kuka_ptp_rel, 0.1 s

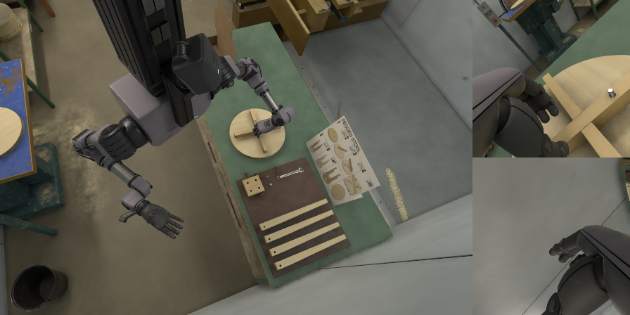R joints -50 15 135 0 25 -172, 310 -284 1374, 53 17 83, 81 18 -56, 96, tips 15 -12 123, 26 105 124, 5 106 125, -16 106 122, -40 102 103. L joints -26 46 92 74 -91 -129, 142 464 966, -5 1 -100, 59 81 -2, 34, tips 15 -22 124, 23 -72 125, 5 -71 125, -13 -72 121, -33 -72 109. Torso joints 738. Base. Camera 581 -251 2409, -26 31 -92, 68 73 5

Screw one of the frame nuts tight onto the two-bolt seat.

R: PTP_REL {A1 0.04, A2 -0.17, A3 -0.08, A4 -0.36, A5 0.05, A6 0.30}
L: PTP_REL {A1 -0.02, A2 0.06, A3 -0.04, A4 0.04, A5 0.03, A6 -0.03}
L: GRIP(33.9)
